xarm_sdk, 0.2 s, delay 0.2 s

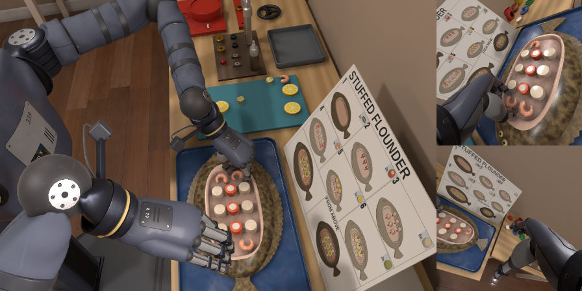R 458 -259 310, 0 0 -100, 100 0 0, 96, tips 15 -12 123, 21 106 124, 4 106 125, -13 107 122, -28 104 102. L 524 40 37, 0 1 -100, -82 57 0, 17, tips 15 -25 124, 15 -67 125, 7 -45 63, -10 -43 56, -22 -41 51. Base. Camera 565 -485 824, -9 62 -78, 99 0 -11
right.set_servo_cartesian([458.2, -259.2, 310.0, -180.0, 0.0, 90.0])
right.set_gripper_position(850)
right.move_thumb(14.9, -12.0, 123.1)
right.move_index(21.1, 105.6, 124.2)
right.move_middle(3.9, 106.3, 125.3)
right.move_ring(-12.5, 106.7, 121.6)
right.move_little(-28.1, 104.4, 102.2)
left.set_servo_cartesian([523.7, 40.4, 37.3, 179.9, 0.3, -124.6])
left.set_gripper_position(147)
left.move_thumb(14.8, -24.5, 124.2)
left.move_index(14.7, -67.3, 124.9)
left.move_middle(6.6, -45.0, 63.1)
left.move_ring(-10.0, -42.8, 55.7)
left.move_little(-21.7, -41.4, 51.1)
base.move(0.0, 0.0, 0.0)

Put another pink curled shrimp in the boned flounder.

right.set_servo_cartesian([458.0, -259.3, 310.1, -180.0, 0.0, 90.0])
left.set_servo_cartesian([523.1, 39.9, 36.7, 179.9, 0.3, -124.6])
left.set_gripper_position(162)
left.move_thumb(14.6, -23.3, 124.3)
left.move_index(14.7, -69.5, 125.0)
left.move_middle(6.6, -45.1, 63.2)
left.move_ring(-10.1, -43.2, 55.2)
left.move_little(-21.3, -41.4, 51.2)
